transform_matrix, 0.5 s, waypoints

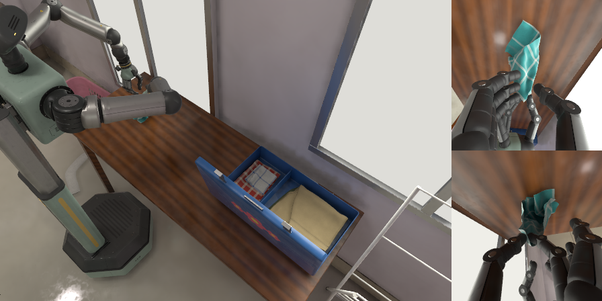R 543 3 140, 15 57 -81, -97 26 0, 0, tips 0 -8 146, 23 78 145, 0 8 148, -23 77 145. L 536 88 179, 1 -21 -98, 100 5 0, 22, tips 0 21 145, 23 -19 146, 0 -19 146, -23 -19 146. Base. Camera -194 -1165 1452, 46 39 -80, 64 -76 0
right matrix: -0.211 -0.966 0.148 0.543 -0.784 0.258 0.565 0.003 -0.584 0.004 -0.812 0.140; gripper: 0.000; thumb: 0.000 -0.008 0.146; index: 0.023 0.078 0.145; middle: 0.000 0.008 0.148; ring: -0.023 0.077 0.145
left matrix: -0.052 0.999 0.007 0.536 0.975 0.053 -0.214 0.088 -0.214 -0.005 -0.977 0.179; gripper: 0.022; thumb: 0.000 0.021 0.145; index: 0.023 -0.019 0.146; middle: 0.000 -0.019 0.146; ring: -0.023 -0.019 0.146
base: 0.000 0.000 0.000

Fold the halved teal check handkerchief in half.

right matrix: -0.174 -0.981 0.090 0.553 -0.857 0.195 0.477 -0.012 -0.485 0.006 -0.874 0.143; thumb: 0.000 0.008 0.138; middle: 0.000 -0.017 0.135; ring: -0.023 0.078 0.145
left matrix: -0.048 0.999 0.007 0.530 0.976 0.049 -0.215 0.109 -0.215 -0.004 -0.977 0.207; gripper: 0.049; thumb: 0.000 0.034 0.145; index: 0.023 -0.032 0.146; middle: 0.000 -0.032 0.146; ring: -0.023 -0.033 0.146
